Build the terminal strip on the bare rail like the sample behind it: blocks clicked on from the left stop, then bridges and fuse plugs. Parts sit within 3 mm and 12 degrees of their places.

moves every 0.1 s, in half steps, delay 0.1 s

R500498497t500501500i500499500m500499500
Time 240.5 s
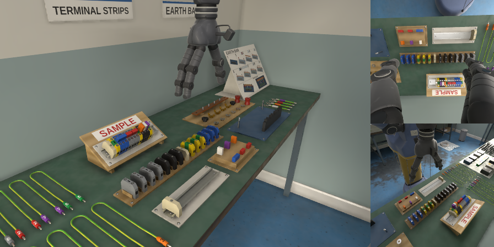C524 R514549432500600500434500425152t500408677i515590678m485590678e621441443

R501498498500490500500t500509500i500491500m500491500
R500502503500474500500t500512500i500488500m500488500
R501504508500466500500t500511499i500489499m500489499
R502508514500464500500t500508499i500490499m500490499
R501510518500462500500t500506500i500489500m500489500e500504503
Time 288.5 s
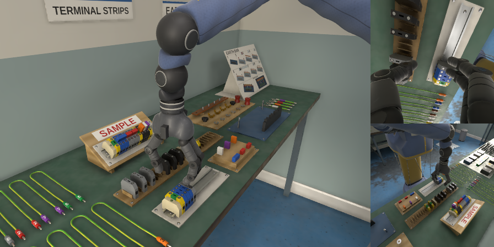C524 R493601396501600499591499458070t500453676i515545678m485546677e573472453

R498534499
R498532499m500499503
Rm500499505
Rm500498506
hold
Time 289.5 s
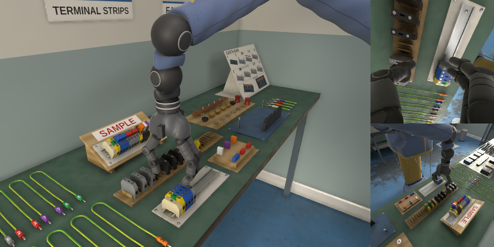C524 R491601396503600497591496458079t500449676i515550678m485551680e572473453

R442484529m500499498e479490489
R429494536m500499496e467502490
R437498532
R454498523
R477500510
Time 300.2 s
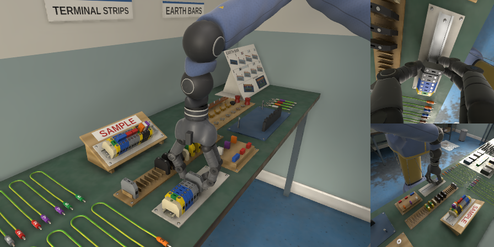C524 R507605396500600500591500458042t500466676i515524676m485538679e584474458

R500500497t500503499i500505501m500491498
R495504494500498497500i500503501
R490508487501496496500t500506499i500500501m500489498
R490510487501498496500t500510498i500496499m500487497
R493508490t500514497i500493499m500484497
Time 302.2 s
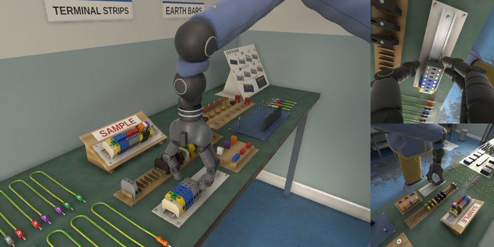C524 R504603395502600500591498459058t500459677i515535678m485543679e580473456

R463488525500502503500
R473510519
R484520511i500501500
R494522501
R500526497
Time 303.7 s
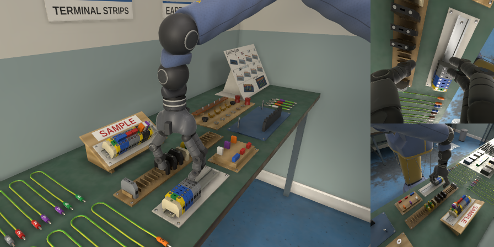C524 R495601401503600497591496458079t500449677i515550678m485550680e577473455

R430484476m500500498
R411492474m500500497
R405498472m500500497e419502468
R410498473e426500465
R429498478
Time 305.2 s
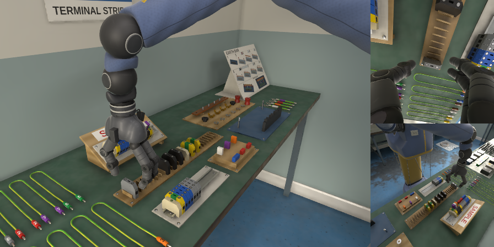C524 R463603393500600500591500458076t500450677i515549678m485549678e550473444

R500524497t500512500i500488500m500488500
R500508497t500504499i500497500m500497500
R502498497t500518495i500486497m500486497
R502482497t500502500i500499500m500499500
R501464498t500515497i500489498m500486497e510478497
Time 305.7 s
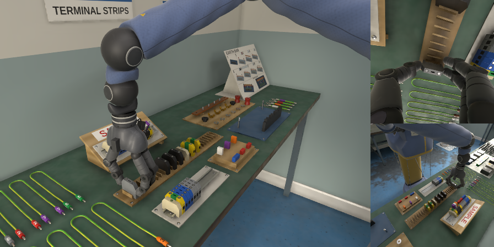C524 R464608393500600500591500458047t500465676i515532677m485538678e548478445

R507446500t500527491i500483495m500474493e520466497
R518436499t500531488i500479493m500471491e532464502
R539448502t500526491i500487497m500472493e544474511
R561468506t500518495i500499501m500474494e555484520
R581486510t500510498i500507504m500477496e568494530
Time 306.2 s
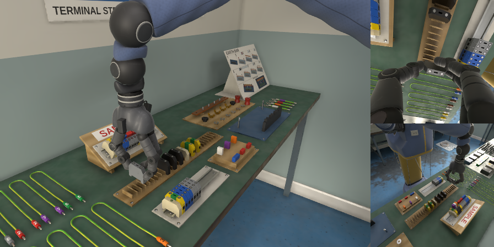C524 R470595394499600500591501458033t500472675i515513672m485542679e555469445

R593494511t500504500i500511504m500481497e576500533
R595498510t500502500i500511503m500484498e580502534
R595498510t500502500i500509502m500487498e580504531
R592500508t500502499i500507501m500489498e579506528
R585504508t500502499i500505501m500491498e573512526
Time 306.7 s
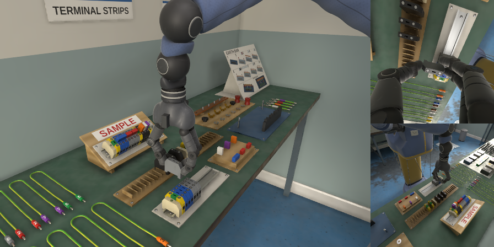C524 R496594397499600500591501458044t500467677i515526677m485539679e577468453

R565520507i500504501e553520523
R546534505t500504499i500501500m500490498
R524542501t500508498i500498499m500489498
R510538497t500512497i500495499m500486497
R502524497t500513497i500495499m500485497
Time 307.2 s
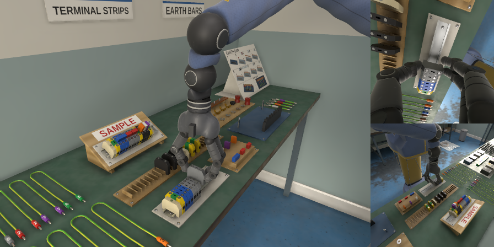C524 R509602399500600500591500458046t500465677i515529677m485537678e589473458

R502508497t500512497
Rt500510498i500499500m500487498
R500498497t500507499i500501501m500488498
Rt500505499i500503501m500490498
Rt500504499i500504501m500491498
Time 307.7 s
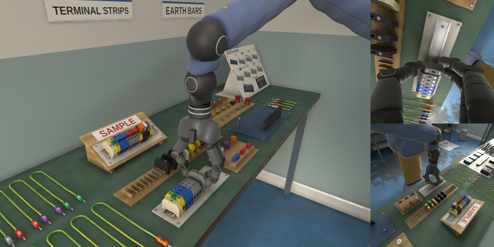C524 R509605399500600500591500458044t500466677i515526677m485538679e587476459

R500500497t500503499i500504500m500492498
R493504492498498499500t500503500i500504501m500493499
R487508487498496496500t500505499i500501500m500491498
R488510486t500508498i500498499m500489498
R493510490t500511498i500496499m500487498
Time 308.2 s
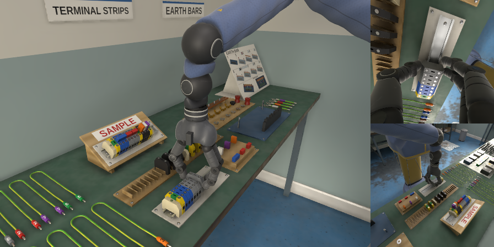C524 R508607397502600499591498460047t500465677i515530678m485537678e584476459

R499506494
R500504497t500509498
R500502497t500503499i500503501m500491498
Rt500500499i500506501m500494499
hold
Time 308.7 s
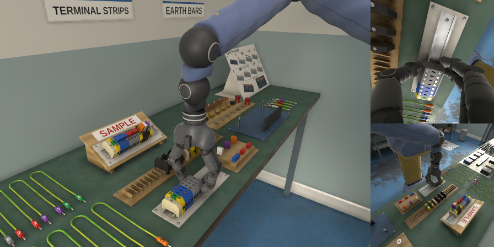C524 R507608396502600499591498459045t500466677i515528677m485538679e582478459

Rt500503499i500502500m500493499
Ri500499500
R500502497t500501500m500498500e503502502
Rt500499500i500499500m500501500e502502501
R498498499t500497500i500502500m500502500
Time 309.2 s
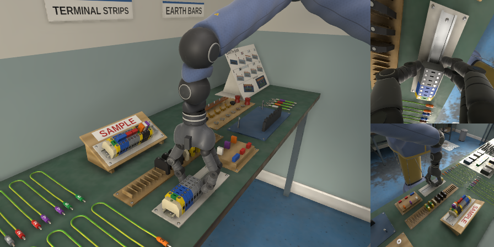C524 R507609396502600499591498459048t500464676i515531678m485538679e582478459

R498490499t500496500i500504500m500503500
R497468500t500495500i500506500m500504500
R492450504t500490500i500513500m500510499
R476450514502502501500t500492500m500507499e513472493
R464464523m500502499e505480494
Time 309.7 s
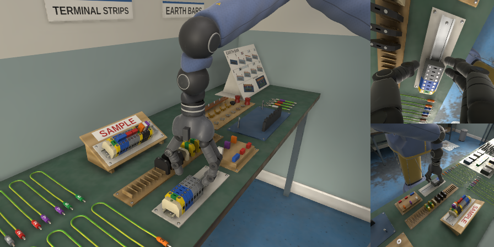C524 R505601398501600499591498459065t500456676i515540678m485546678e584474458

R464488523502502501500m500499500e496498499
R471508518e492510504
R484520508
R494524501502500501500
R498526499
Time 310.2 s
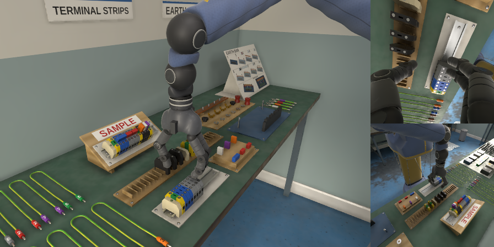C524 R498601403501600499591499458071t500453676i515545678m485547677e582473457

R498532499
R498532499m500498503
hold
Rm500497505
Rm500496506
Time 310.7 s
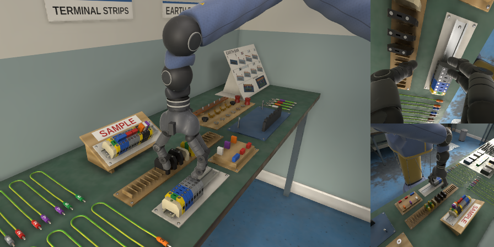C524 R498603403504600497591495459071t500453676i515545678m485549674e580475457

R501524498t500495500i500505500m500500506
R503508500m500501506
R505490504m500501506
R508482519m500502504
R512480537e548488509
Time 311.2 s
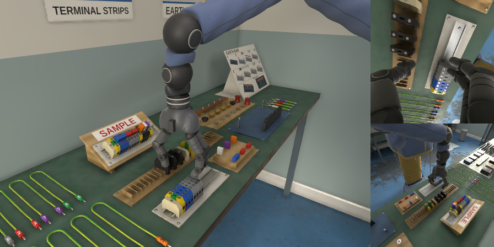C524 R498601405503600498591497458079t500448676i515550678m485550681e581474457

R516482561m500500498e559494512
R517490579m500500497e561506516
R518498587e561512516
R519500590e557514514
R519498590e553516513
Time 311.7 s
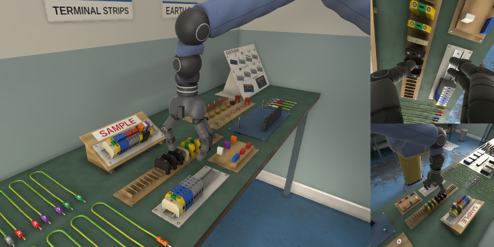C524 R503599425500600499591500458079t500448676i515550678m485550679e596474460

R519496590e550512511
R518496587e544512509
R519496580e535512507
R515498562e526508505
R510498543
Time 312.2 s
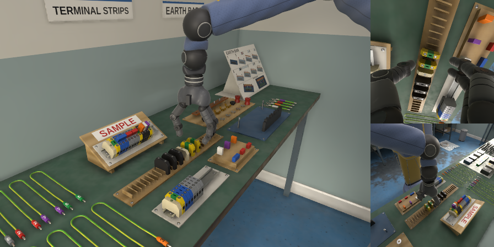C524 R508598450500600499591500458079t500448676i515550678m485551679e609476462

R504500521
R500502503
hold
hold
hold
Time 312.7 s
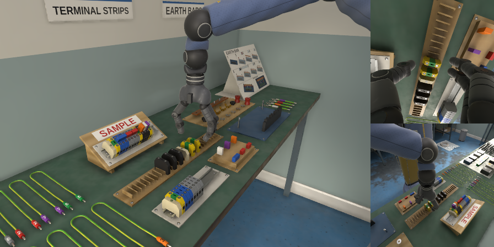C524 R509599454500600500591500458079t500448676i515550678m485551679e611477462

R501526498t500509500i500491500m500492499
R500552500t500512500i500488500m500488499
R500548500t500512500i500488501m500488500
R501526498t500511500i500489500m500488500
R501506496t500510498i500493499m500493499
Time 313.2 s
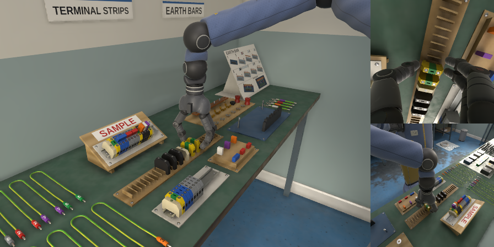C524 R509608455500600500591499458056t500460677i515538678m485539678e609482464

R500494497t500501500i500498500m500499500
R500478497t500510498i500494499m500492499e502490497
R500460497t500522493i500484496m500480495e509480495
R500440487t500534487i500475492m500471491e513474493
R502434471t500527490i500484495m500472492e510472490
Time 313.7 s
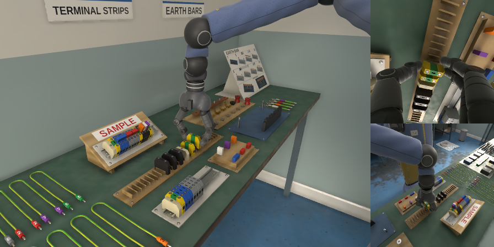C524 R509603454500600500591500458041t500468675i515524675m485539678e610480463

R503450447t500521494i500494499m500473494e503478492
R503472424t500512497i500505503m500476495e494486495
R504486407t500505499i500510504m500480496e485490496
R504494397t500502500i500511504m500483497e480494497
R505498392t500501500i500510503m500486498e472494496
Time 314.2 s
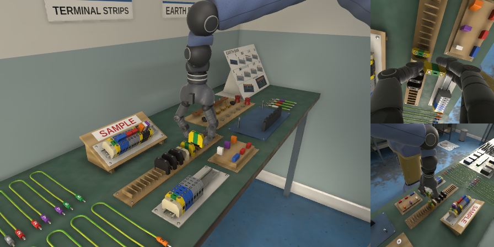C524 R510594435500600501591501458038t500469675i515519675m485541679e610473461

R506498391t500502500i500507502m500489498e470492497
R507498392t500502500i500506501m500491499e464494495
R504502400e459496494
R502518418e460508499
R501532440t500505499i500500499m500490498e464520505
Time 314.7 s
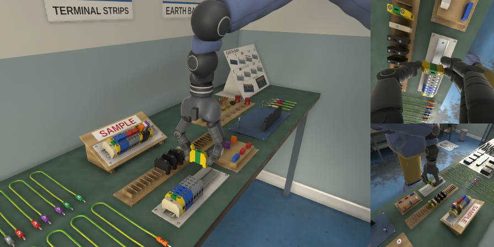C524 R511595407500600501591501458046t500465677i515529677m485538679e599470459

R501544466i500499500e474526508
R502544484t500506499m500490498
R502526494t500507498i500498500m500489498
R500508497i500499500
R500500497t500506498m500491498
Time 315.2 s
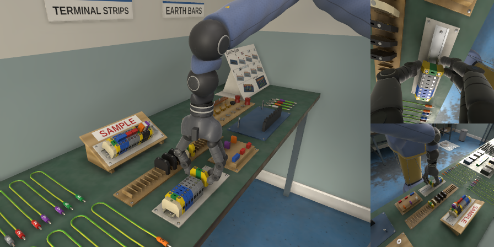C524 R511605401500600500591500458045t500465677i515528677m485537679e590475459

Rt500505499
hold
Rt500507499m500489498
R500498497
R495504494497498500500
R490510487m500491498
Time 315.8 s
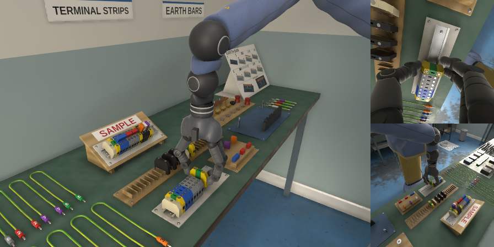C524 R511605401500600500591500458045t500465677i515528677m485537678e590475459

R491512488t500506499
R495512491t500505499i500501500
R498508493m500492499
R499504494
R500500497m500491498
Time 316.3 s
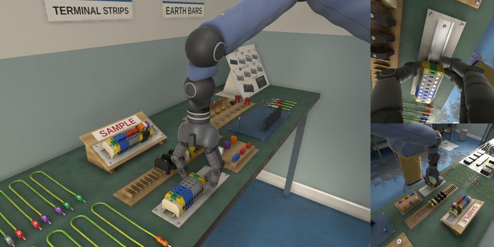C524 R509609399500600499591499459045t500465677i515528677m485537678e587478460

Rm500490498
Rt500506499
Ri500499500m500490498
Rt500505499m500492499
R500502497t500502500i500499500m500497500
Rt500499500i500501500m500501500
R501498498t500497500i500503500m500502500
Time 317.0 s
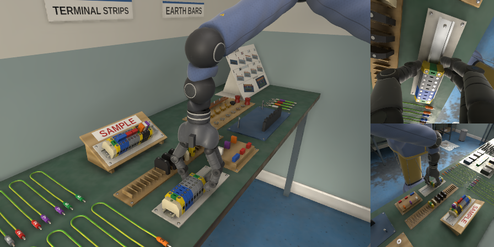C524 R509609399500600499591499459045t500465677i515528677m485538678e587478460

R501490498t500496500i500505500m500503500
R497468500t500496500i500506500m500504500
R489446504t500490500i500515501m500510500e513468490
R475446513m500507500
R463462522503502500500m500503500
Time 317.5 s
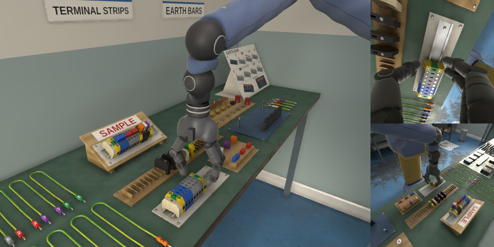C524 R508603400500600499591500459059t500458677i515536678m485543679e589474459

R463488525i500504500
R470510520
R483522509
R494524501i500501500
R498526499m500499500e494516505
